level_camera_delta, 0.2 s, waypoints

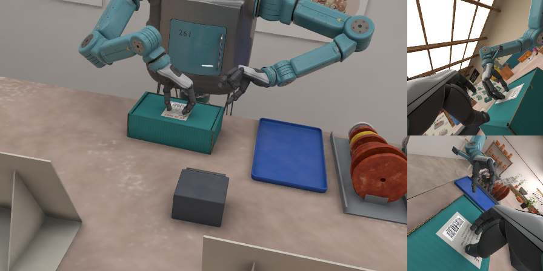R -1 652 1293, 2 100 -2, 98 -2 -21, 32, tips 10 22 124, 21 69 126, 4 69 125. L 139 604 1327, -64 62 -46, 51 79 35, 37, tips 15 -12 124, 15 -83 125, 7 -44 74. Base. Camera 747, 6 50 87, 99 -12 0

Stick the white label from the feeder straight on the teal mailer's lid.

R500505506501500499499t510501501i500500500m500500500 L543493488502504498516t500511500i500490500m500500499 B500500500
